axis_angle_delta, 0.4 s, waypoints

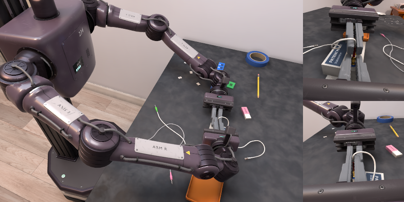R 667 -58 72, -6 98 -21, 100 6 0, 4. L 667 -48 44, 0 -97 -23, -100 0 0, 9. Camera 546 -588 706, -16 66 -73, 97 23 0

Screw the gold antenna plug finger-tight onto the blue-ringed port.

right position: 0.1 0.0 0.0; rotation: -0.19 -0.43 -0.89 0.2; gripper: 0.1
left position: 0.1 0.1 0.1; rotation: 0.05 -0.17 -0.98 2.0; gripper: 2.4
